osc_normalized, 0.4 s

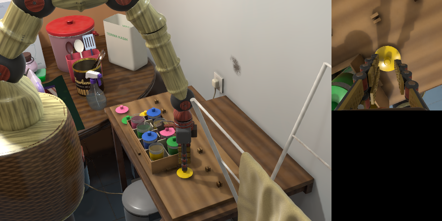R 558 -20 76, 0 0 -100, -29 -96 0, 29. Base. Camera 253 -1132 1085, 18 81 -56, 97 -25 -5

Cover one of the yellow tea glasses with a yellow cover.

[-0.003, 0.001, -0.107, -0.002, 0.004, 0.000, 0.56, 0.000, 0.000, 0.000]
